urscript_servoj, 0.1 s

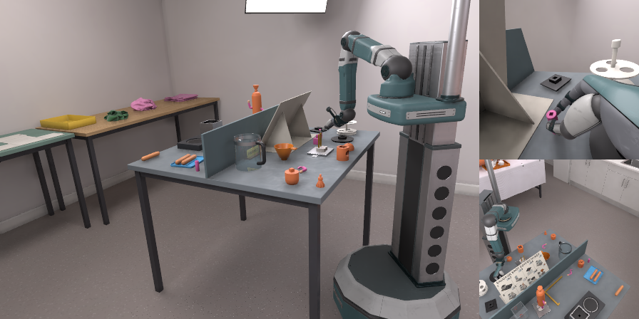R joints 77 63 120 -62 63, 214 -516 50, 64 -41 -64, -54 -84 0, 4, tips 15 32 124, 16 59 126, 7 44 66. Torso joints 725. Base. Camera 761 1391 536, -3 -95 -31, -100 5 -7
servoj([1.3497, 1.0991, 2.0957, -1.0833, 1.1030])
rq_move(245)
set_thumb([0.015, 0.032, 0.124])
set_index([0.016, 0.059, 0.126])
set_middle([0.007, 0.044, 0.066])
set_torso([0.725])
set_base([0.000, 0.000, 0.0000])

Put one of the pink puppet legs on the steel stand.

servoj([1.3499, 1.0201, 2.1439, -1.0525, 1.1027])
rq_move(255)
set_thumb([0.017, 0.048, 0.119])
set_index([0.018, 0.044, 0.120])
set_middle([0.007, 0.044, 0.064])
set_base([0.000, 0.000, -0.0002])
